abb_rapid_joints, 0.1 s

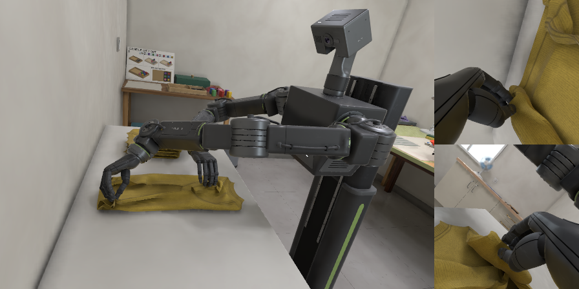R joints 63 42 -80 105 132 -43 -73, 406 17 53, -12 53 -84, -19 82 54, 0, tips 15 40 101, 19 50 106, 3 48 105, -11 43 103, -24 44 92. L joints 89 -2 -112 49 52 -78 50, 681 75 43, 0 60 -80, -100 0 0, 0, tips 15 -38 102, 18 -50 106, 5 -48 105, -11 -42 102, -23 -43 92. Torso joints 629. Base. Camera 620 701 472, -28 -89 -37, -96 24 15
T_ROB_R: MoveAbsJ [62.8,42.0,-80.4,104.7,132.2,-43.4,-73.2], vmax, fine, tool0;
T_ROB_R: g_MoveTo 0.0;
T_ROB_R: Set_thumb [14.6,39.6,101.1];
T_ROB_R: Set_index [18.5,50.4,105.8];
T_ROB_R: Set_middle [3.3,48.0,105.0];
T_ROB_R: Set_ring [-10.8,43.0,102.7];
T_ROB_R: Set_little [-23.7,44.5,92.1];
T_ROB_L: MoveAbsJ [88.9,-1.9,-111.7,48.8,51.8,-77.6,50.4], vmax, fine, tool0;
T_ROB_L: g_MoveTo 0.0;
T_ROB_L: Set_thumb [14.8,-38.2,101.8];
T_ROB_L: Set_index [17.7,-50.0,105.8];
T_ROB_L: Set_middle [4.5,-47.8,105.4];
T_ROB_L: Set_ring [-10.6,-41.5,101.9];
T_ROB_L: Set_little [-22.7,-43.4,91.8];
Set_torso [628.8];
Set_base [0.0,0.0,0.0];

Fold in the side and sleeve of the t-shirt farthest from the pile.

T_ROB_R: MoveAbsJ [63.0,41.8,-80.5,104.6,132.1,-43.2,-73.0], vmax, fine, tool0;
T_ROB_R: Set_thumb [16.7,60.3,89.0];
T_ROB_R: Set_index [16.4,31.4,97.5];
T_ROB_R: Set_middle [3.9,40.4,101.0];
T_ROB_R: Set_ring [-10.8,42.8,102.6];
T_ROB_L: MoveAbsJ [89.0,-1.6,-111.7,49.3,51.7,-77.6,50.6], vmax, fine, tool0;
T_ROB_L: Set_thumb [16.3,-60.7,88.7];
T_ROB_L: Set_index [16.5,-30.6,97.3];
T_ROB_L: Set_middle [3.5,-38.7,101.1];
T_ROB_L: Set_ring [-10.6,-41.4,101.9];
T_ROB_L: Set_little [-22.6,-43.4,91.8];
Set_base [0.0,0.1,0.0];
